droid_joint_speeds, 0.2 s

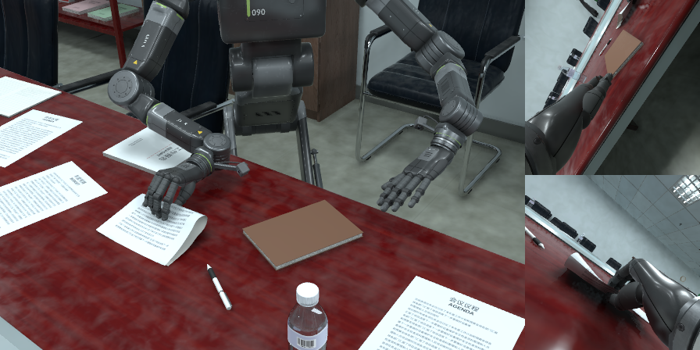R joints 31 34 -63 89 -44 -87 104, 542 -309 23, 57 -47 -67, 52 -43 74, 0, tips 15 38 125, 21 53 124, 5 53 124, -12 52 120, -32 67 113. L joints 45 38 -43 66 89 -50 -70, 597 244 20, 30 -6 -95, -41 90 -19, 29, tips 56 -104 74, 27 -143 97, 4 -154 102, -18 -145 98, -40 -121 88. Torso joints 288. Camera 1675 -189 796, -85 7 -52, 11 99 -4

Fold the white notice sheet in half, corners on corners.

[0.00, 0.00, 0.00, -0.01, 0.00, 0.01, 0.01, 1.00, 0.000, 0.000, 0.000, 0.000, 0.000, 0.000, 0.000, 0.000, 0.000, 0.000, 0.000, 0.000, 0.000, 0.000, 0.000, 0.00, 0.00, 0.00, 0.00, 0.00, 0.00, 0.00, 0.70, 0.000, 0.000, 0.000, 0.000, 0.000, 0.000, 0.000, 0.000, 0.000, 0.000, 0.000, 0.000, 0.000, 0.000, 0.000, 0.000]
